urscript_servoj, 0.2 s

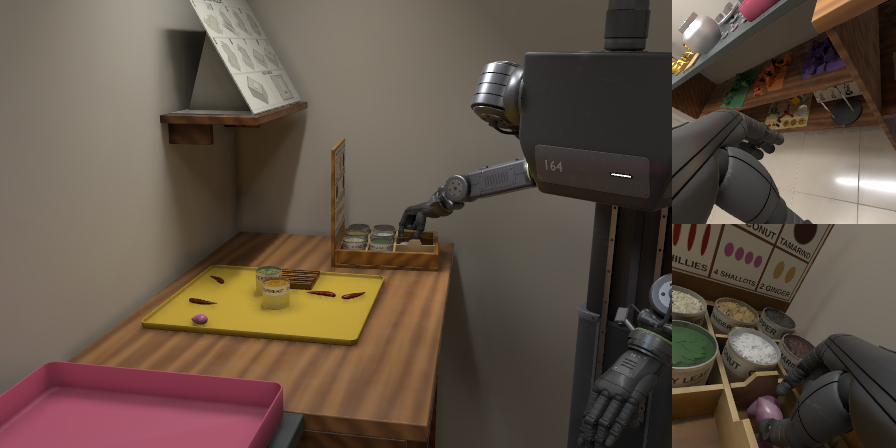R joints -64 -2 69 91 71 -21 9, -136 -633 50, 25 -21 -94, -5 -98 21, 14, tips 12 21 105, 13 58 106, 6 37 55, -9 35 50, -18 34 45. L joints -7 53 -58 135 -16 -67 68, 266 150 4, 0 0 -100, -98 18 0, 81, tips 13 10 103, 18 -89 104, 3 -90 105, -11 -90 102, -24 -88 86. Torso joints 832. Base. Camera 1141 583 521, -63 -74 -24, -76 65 0
servoj([-1.1253, -0.0303, 1.2108, 1.5927, 1.2376, -0.3580, 0.1533]) # right
rq_move(211) # right
set_thumb([0.012, 0.021, 0.105]) # right
set_index([0.013, 0.058, 0.106]) # right
set_middle([0.006, 0.037, 0.055]) # right
set_ring([-0.009, 0.035, 0.050]) # right
set_little([-0.018, 0.034, 0.045]) # right
servoj([-0.1194, 0.9337, -1.0204, 2.3539, -0.2749, -1.1632, 1.1814]) # left
rq_move(0) # left
set_thumb([0.013, 0.010, 0.103]) # left
set_index([0.018, -0.089, 0.104]) # left
set_middle([0.003, -0.090, 0.105]) # left
set_ring([-0.011, -0.090, 0.102]) # left
set_little([-0.024, -0.088, 0.086]) # left
set_torso([0.832])
set_base([0.000, 0.000, 0.0000])

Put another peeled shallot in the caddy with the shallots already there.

servoj([-1.1739, -0.0435, 1.2379, 1.6750, 1.2032, -0.4098, 0.2265]) # right
rq_move(196) # right
set_thumb([0.012, 0.018, 0.105]) # right
set_index([0.013, 0.060, 0.106]) # right
set_middle([0.006, 0.037, 0.059]) # right
set_ring([-0.009, 0.034, 0.052]) # right
set_little([-0.018, 0.034, 0.046]) # right
servoj([-0.1189, 0.9343, -1.0200, 2.3558, -0.2738, -1.1645, 1.1808]) # left
set_base([0.000, 0.000, 0.0004])
